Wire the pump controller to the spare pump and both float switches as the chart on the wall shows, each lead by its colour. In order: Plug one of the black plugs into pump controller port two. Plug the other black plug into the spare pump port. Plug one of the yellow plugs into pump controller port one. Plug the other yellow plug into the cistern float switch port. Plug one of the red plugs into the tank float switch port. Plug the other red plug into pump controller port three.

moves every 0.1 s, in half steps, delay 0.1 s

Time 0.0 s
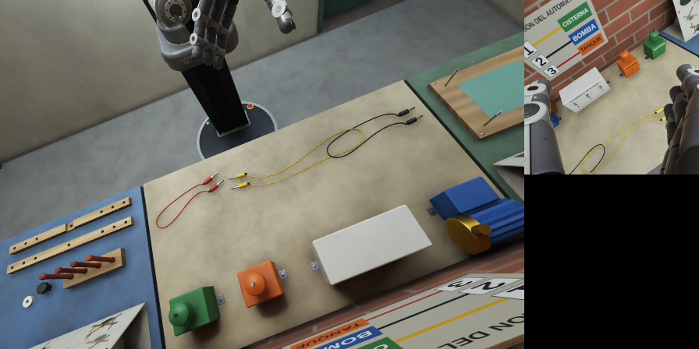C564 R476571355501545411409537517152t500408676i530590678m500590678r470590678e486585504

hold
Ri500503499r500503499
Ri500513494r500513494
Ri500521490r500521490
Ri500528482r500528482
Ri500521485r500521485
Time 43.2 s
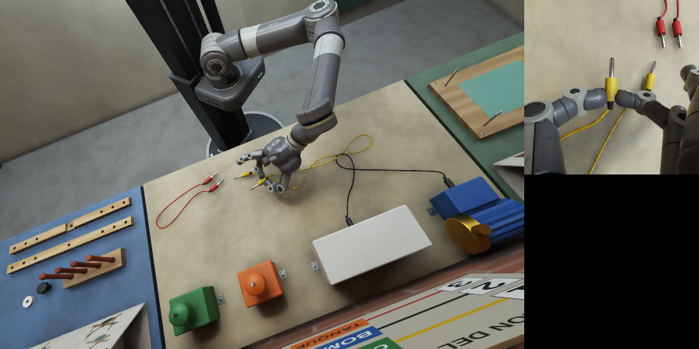C564 R472672324441576471442485580008t500482658i530594677m500514660r470598675e524628440

R570500495501462502500t500509495m500486492e499498544
R572498494501462502500t500510494m500484490r500497501
R570498495500464500500t500511493m500482489
R570500495500464500500m500481488
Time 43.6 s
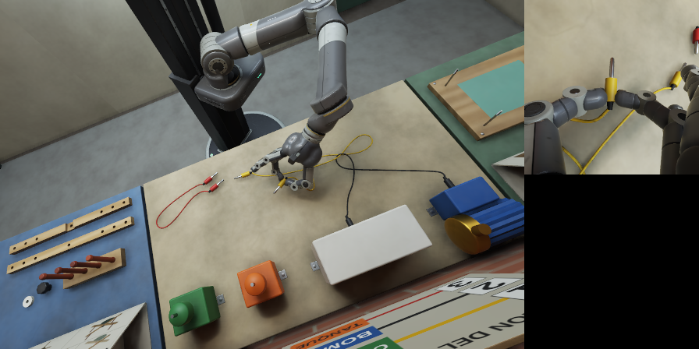C564 R488672322451575457422484560008t500482658i530595677m500514660r470595676e524627450

R570500493500464500500t500513493m500480488
R570498493502464499500
R570498493501464502500
R570498495501464502500
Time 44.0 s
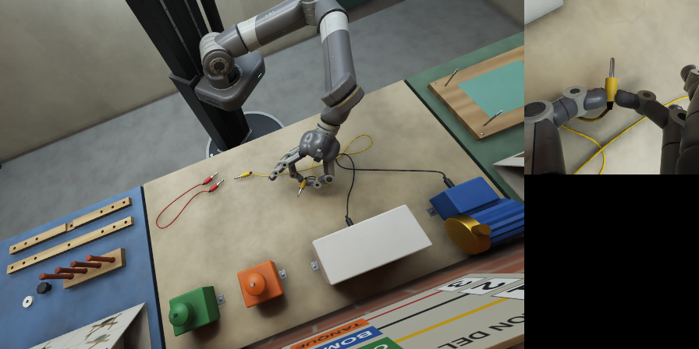C564 R504672320464576445409483536008t500483659i530595677m500514660r470595676e522622456

R570500495500464500500
R570498493500464500500
R570498493500464500500
R571500492500462500500
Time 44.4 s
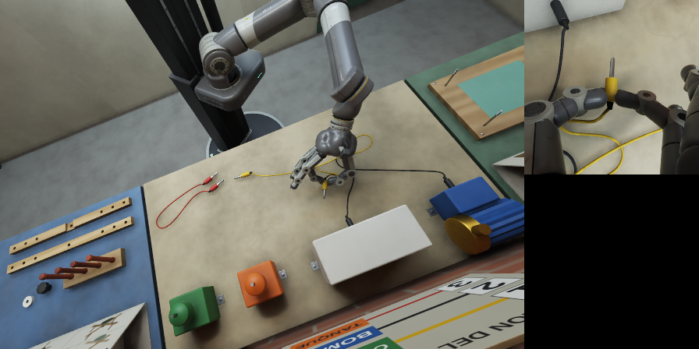C564 R521672319479576438402481510008t500483659i530595677m500514660r470595676e520617459

R569500491500462500500
R569498491500464500500
R569498491498464501500
R564502487498466501500
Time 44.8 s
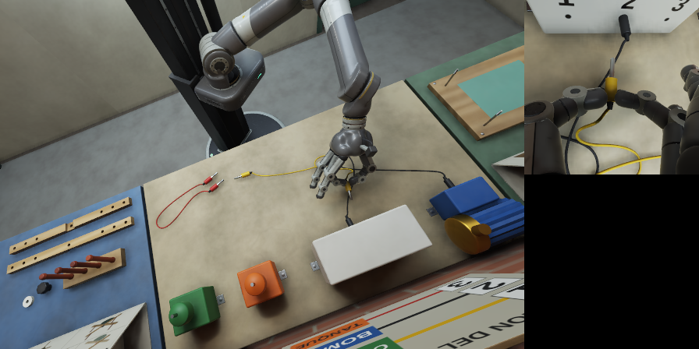C564 R537672317496576435404480482008t500483659i530595677m500514660r470595676e517609458

R556506482500472500500
R540514473500484500500
R522520469
R507516480501498497500
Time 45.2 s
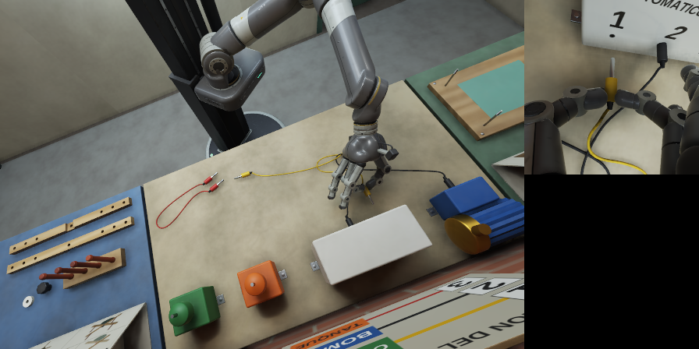C564 R548674312506575434408478467008t500483659i530595677m500514660r470595676e516604452

R501504493t500511493i500499500m500482489r500499500
Rt500512493m500481488
Rt500509495m500486492
R501500497t500507496m500488494
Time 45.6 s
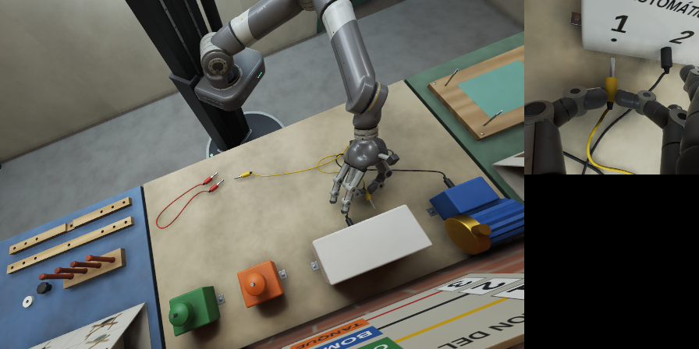C564 R548675310507575435408480466008t500483659i530594677m500514660r470594676e516605449

R504500486501498502500t500508495m500487492
R508502473
R508502473
R507500480i500501500r500501500
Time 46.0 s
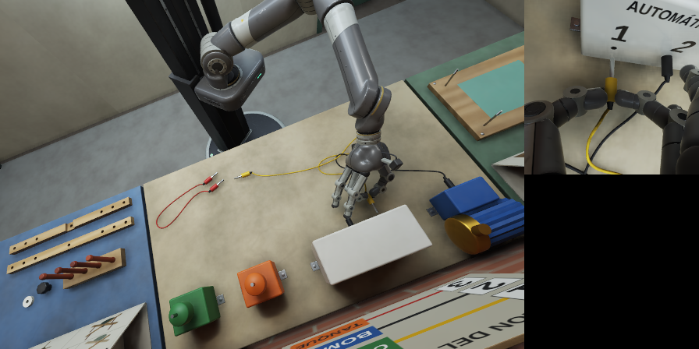C564 R549675306507576435409479465008t500483659i530594677m500514660r470594676e517606445

R506498483
R505500484
R504500486500504500500
R504500486500508500500
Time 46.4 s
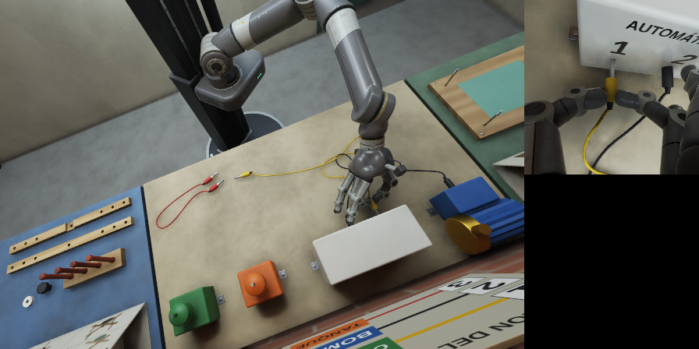C564 R551675302506576435408479466008t500483659i530595677m500514660r470595676e518608441

R504500486500508500500
R501500486500508500500
R501498486500508500500t500510495m500484491
R502500483500508500500t500511494m500482489
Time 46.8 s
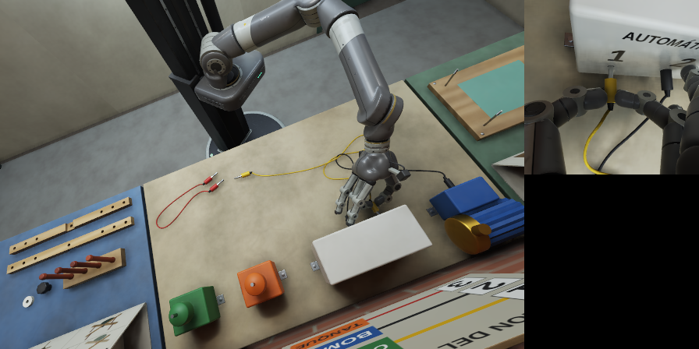C564 R552675300503576435407479471008t500483658i530595677m500514660r470595676e519611439

Rt500513493m500479487
Rt500514491m500477484
Rt500516490m500475482
R497500495498502501500t500517490m500473482
hold
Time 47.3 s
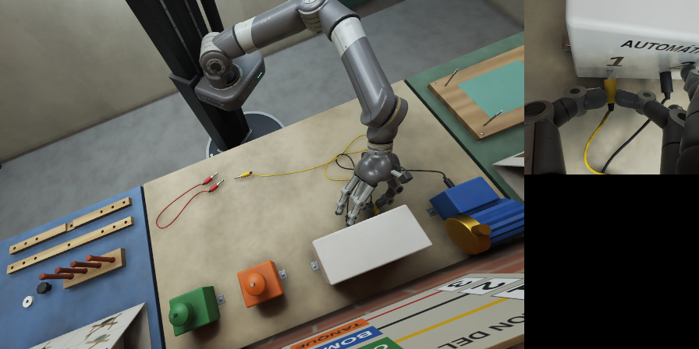C564 R552675299501576435406479474008t500483658i530595677m500514661r470595676e520614437

hold
R495500496
R496500497t500513492m500479486
Rt500505498m500492496
R496500497t500499500m500501500
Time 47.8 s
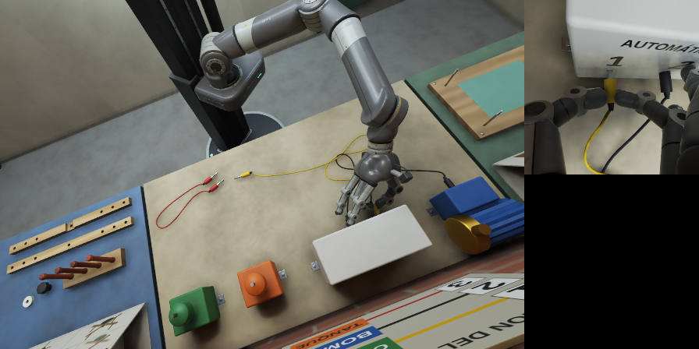C564 R552675299501576435406479474008t500483659i530595677m500514661r470595676e520614438

Rt500498500m500502500
Rt500496500m500504500
Rt500496500m500505500
hold
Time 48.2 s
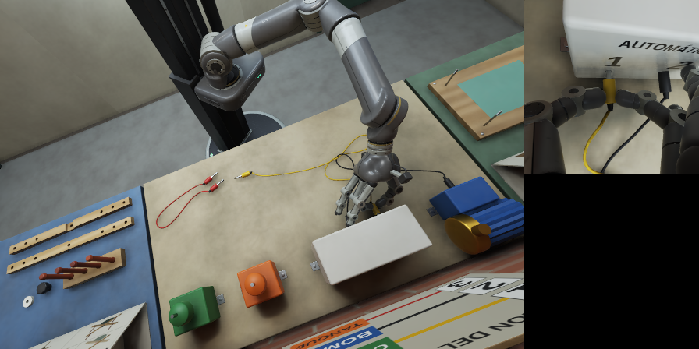C564 R551675299500576435406479475011t500481659i530595677m500515661r470595676e520614438

Rt500497500m500502500
R499500503t500499500i500502499m500501500r500502499
R498504513t500501500i500516491r500515492
R495506524502498499500t500506499i500530480m500495499r500530481
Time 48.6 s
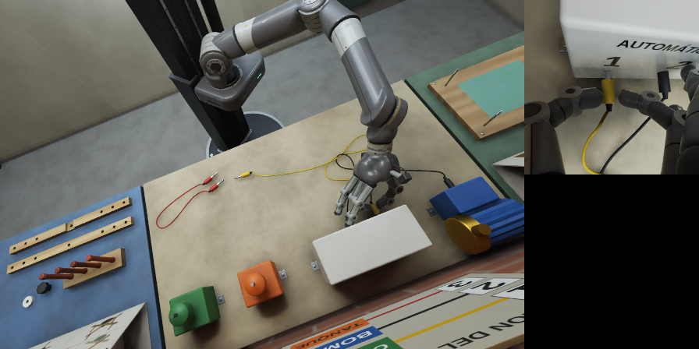C564 R551675299500576435406478475018t500477659i530595677m500519661r470595676e520614438

R491508525m500494499
R491508521500498500500t500506499
R496506514t500504500i500506495
R497502504t500502499i500501500m500495498r500501499
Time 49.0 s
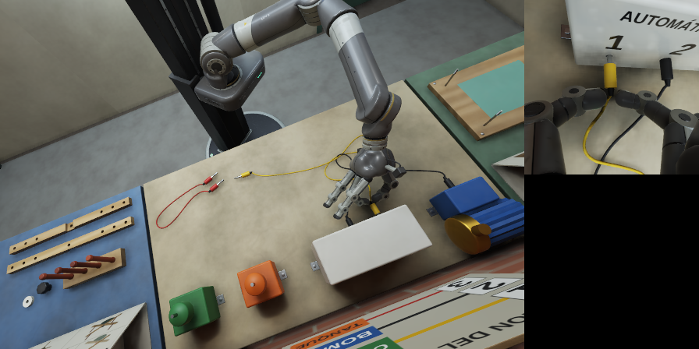C564 R550677304502576435406479473008t500482658i530623658m500514660r470623659e520612443

R502500492t500506496i500494505m500489494r500496503
R505500484t500501499i500499501m500498499r500500499
R506500478t500504498i500498502m500494497r500497502
R507500475t500500502m500503502r500503497
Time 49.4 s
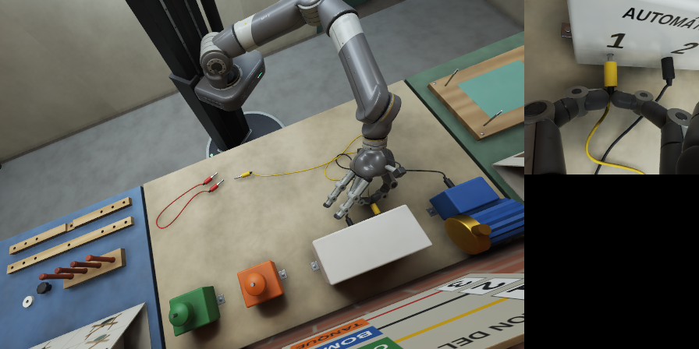C564 R550677303501576435406479473002t500485656i530619662m500510658r470621660e520613442

R509500475t500499502i500505496m500499501r500502499
R508500473t500501501i500501499m500496499r500498502
R504498479t500502500i500496503m500493497r500493506
Ri500492507
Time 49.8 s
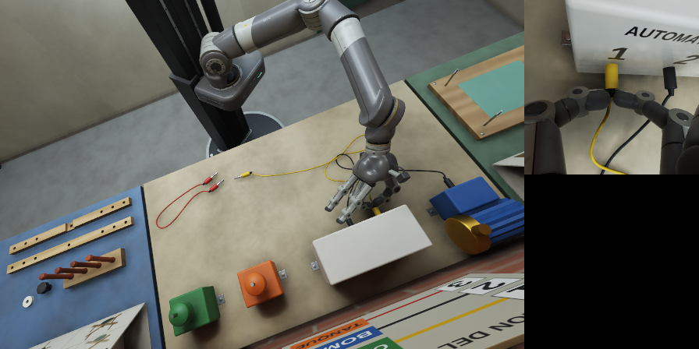C564 R552677300501576435406479473003t500486655i530621660m500512659r470623659e520614438

Ri500491506r500492506
Ri500494504r500492506
R501498486i500496503
R500498491t500499501i500502499m500497498r500499500
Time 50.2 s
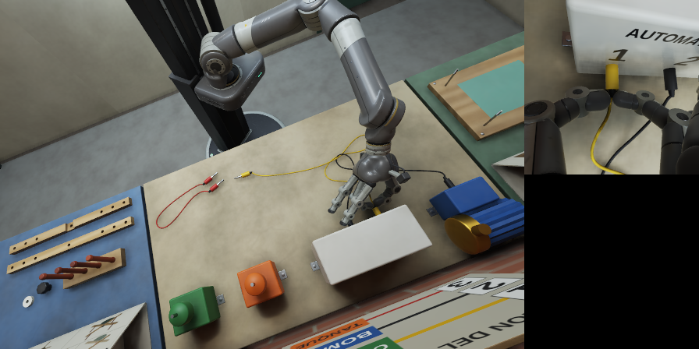C564 R552677300502576435406479473002t500486655i530611668m500512659r470614665e520614438

R496496500t500494502i500509493m500504500r500508494
R491488517499502498500t500491503i500508494m500509501r500513490
R485476534501502497500t500491502i500508494m500510501e494482538
R478462554503502494500t500493501m500507501r500507494
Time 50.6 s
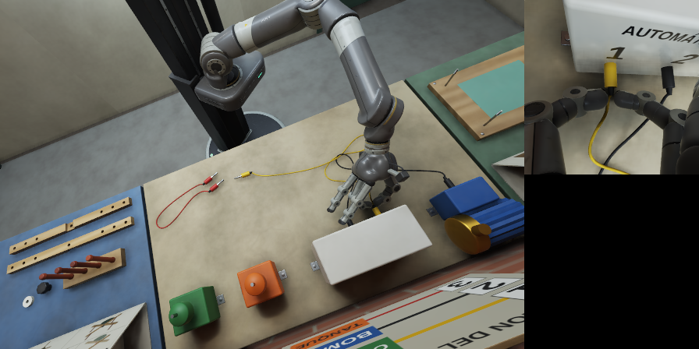C564 R551676301502576435406479473010t500482657i530614666m500515659r470618662e520612440

R469454563503504489500t500497500i500505496
R449464556501516490500i500506495r500501499
R433482544502530495500
R429498533502536499500t500501500
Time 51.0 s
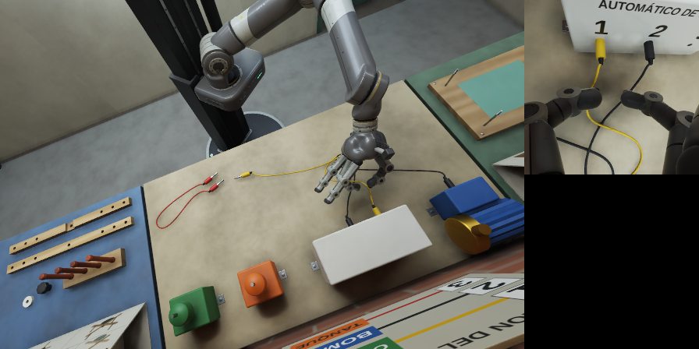C564 R543668314504576435403486478022t500476658i530621660m500521660r470625657e516604453

R427502525501538502500
R426504519501538502500
R426506519499540503500
R426506519499540503500
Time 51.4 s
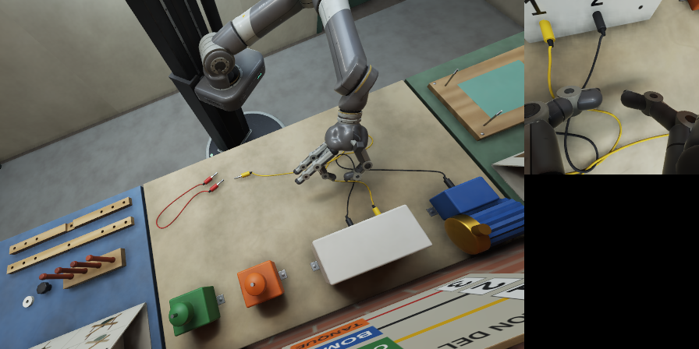C564 R527668320487577437401488505021t500477657i530625657m500521660r470625657e518610461

R427508521501538502500
R426506519501538502500
R425506517499540503500
R426506516499540503500
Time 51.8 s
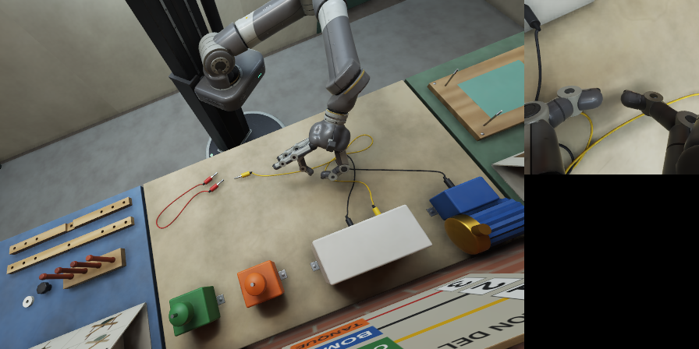C564 R508669325467576444408488537021t500477657i530625657m500521660r470625657e521620462

R426506519501540502500
R426506519500538500500
R425506517500538500500
R425506517501540502500
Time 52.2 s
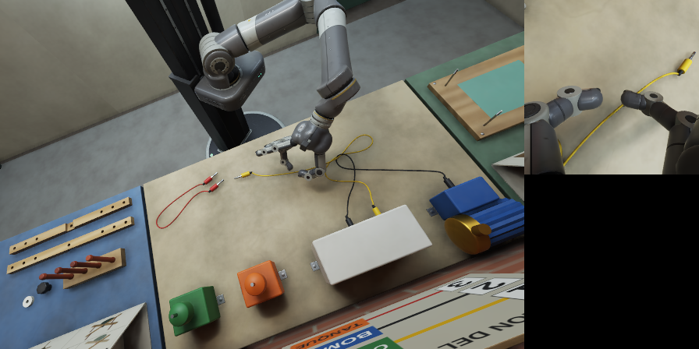C564 R492671330453576456422488562021t500477657i530625657m500521660r470625657e523625459

R425506517501540502500
R425506517501538502500
R425504517501538502500
R427504518501538502500
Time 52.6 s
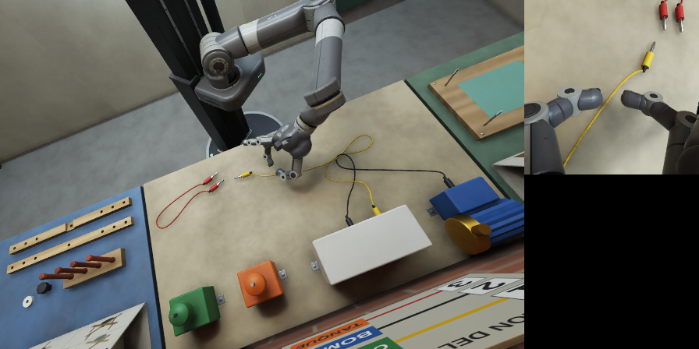C564 R477672334443576469441488579021t500477657i530625657m500521660r470625657e524628453

R434506517501534502500
R445504513501528502500
R461502508501520502500
R481502504
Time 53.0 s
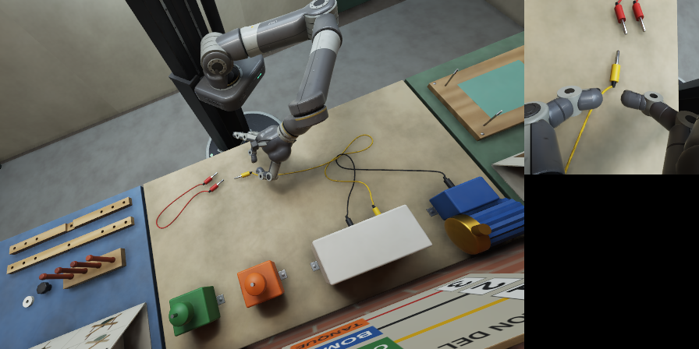C564 R462673338437576485463487592021t500477657i530625657m500521660r470625657e525630445

hold
hold
R500500500
R497504499500502500500
R484518495
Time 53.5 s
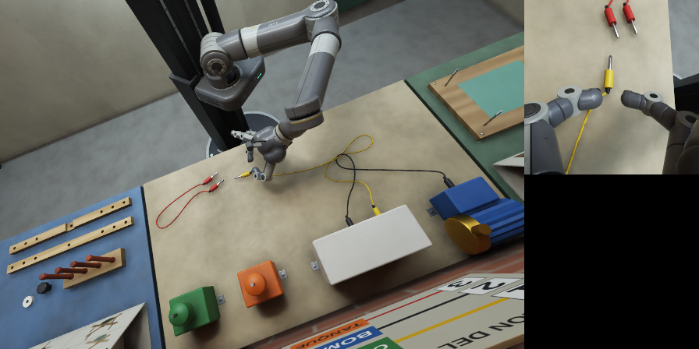C564 R460673338436576488467487593021t500477657i530625657m500521660r470625657e525630443

R470536492500504500500
R470540492
R478536494500502500500
R487532498
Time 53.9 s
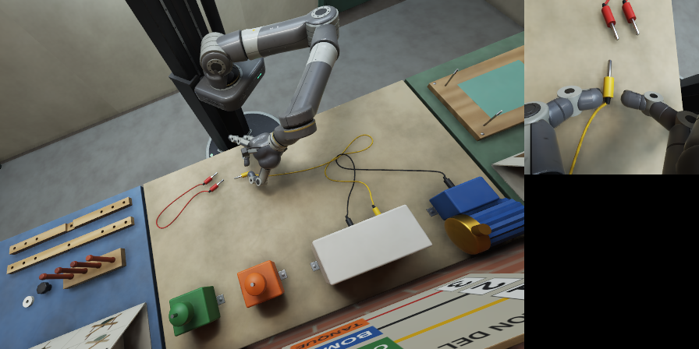C564 R455679337435576489469487594021t500477657i530625657m500521660r470625657e525634440

R495526498
R500514500
hold
R500500500
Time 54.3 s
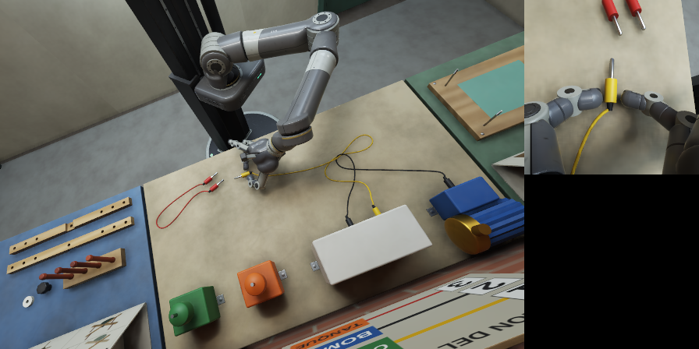C564 R453685337435576490469487594021t500477657i530625657m500521660r470625657e526637439

Rt500504500m500496500
Rm500495500
hold
Rt500504500m500495500
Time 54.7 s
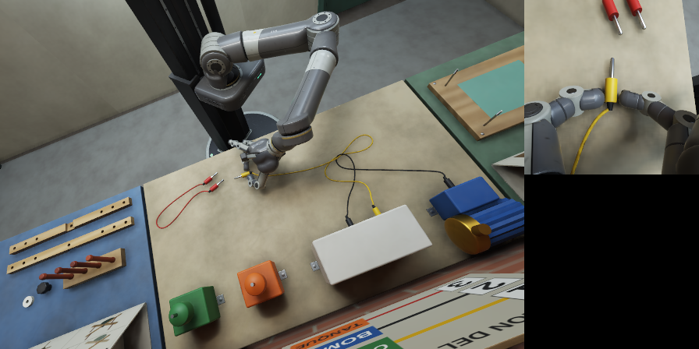C564 R453685337435576490469487594015t500480657i530625657m500518660r470625657e526637439

Rm500495500
Rm500495500
Rt500500499m500498499
Rt500503497i500497502m500492495r500495504
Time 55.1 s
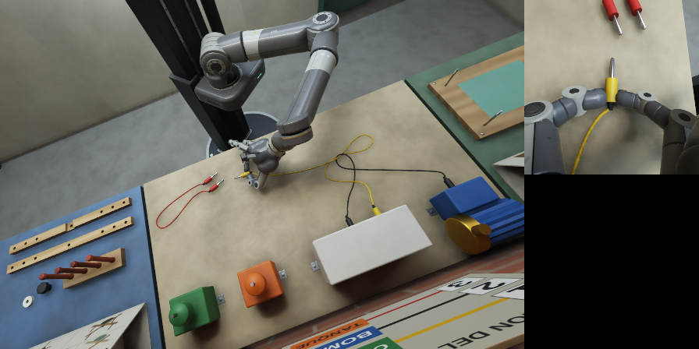C564 R453685337435576490469487594009t500482658i530625657m500514661r470625657e526637439

Rt500507495i500493506m500487491r500493506
Rt500509495i500493506m500485491r500493506
Rt500509496i500492506m500486493r500492506
Rt500505498i500492506m500492496r500492506
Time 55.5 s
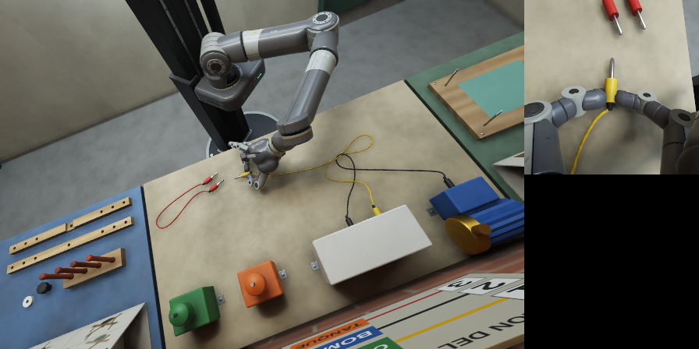C564 R453685337435576490469487594009t500482657i530619662m500514659r470619662e526637439

Rt500506497i500492506m500490495r500492506
Rt500507496i500492505m500488494r500492505
R500502500497502499500t500509496i500492505m500487493r500492505
Rt500510495i500492505m500485492r500492505
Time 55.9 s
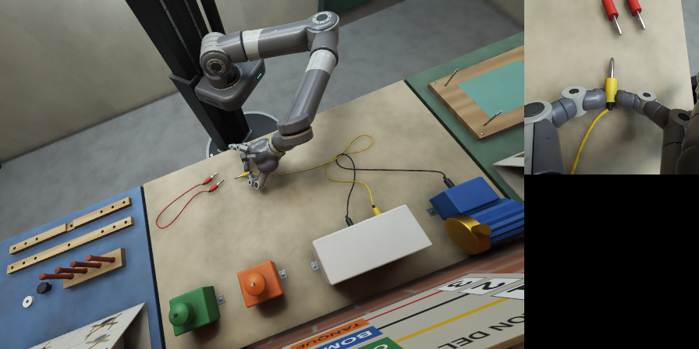C564 R453685337435576490470486594009t500482658i530609669m500514660r470615665e526636438

Rt500511494i500492505m500483490r500492505
Ri500493504m500482489
R501500497t500512493i500496502m500481488r500492505
R501490497m500481489r500492505
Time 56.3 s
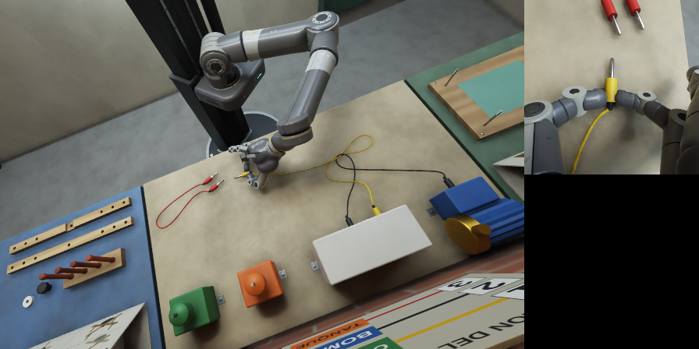C564 R453684337435576491470486594008t500482658i530599675m500514660r470613666e525636438

R500476500i500499500r500492505
R498458501i500498501r500492505
R496448497498496501500t500509495i500497501m500485492r500492505
R486456480500486500500t500506497i500496501m500491495r500492504
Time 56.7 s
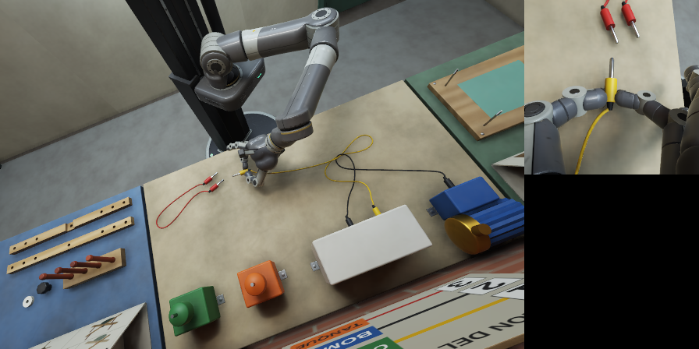C564 R453676336436576489469487594008t500482658i530598675m500514660r470603672e525632439

R476470461500474500500i500497501r500491504
R465484451500468500500t500507497m500490495
R465496451500466500500t500508496m500488493
R466500448498464501500t500509495m500486492r500499501
